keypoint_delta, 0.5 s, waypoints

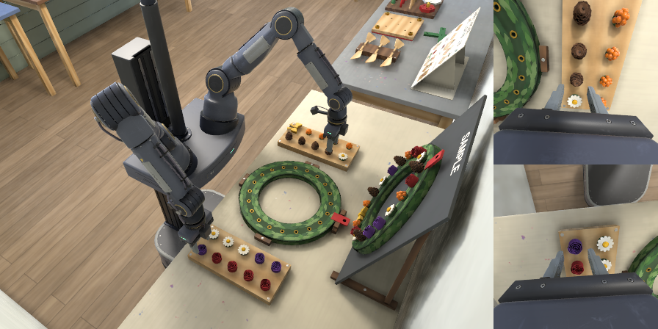R -200 1023 624, 1 100 0, 53 0 85, 47. L 284 1023 1051, 0 100 0, 54 0 84, 45. Base. Camera 1105, -4 73 68, 100 5 0

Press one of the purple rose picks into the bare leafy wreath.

R497536501 L501500500 B500500500
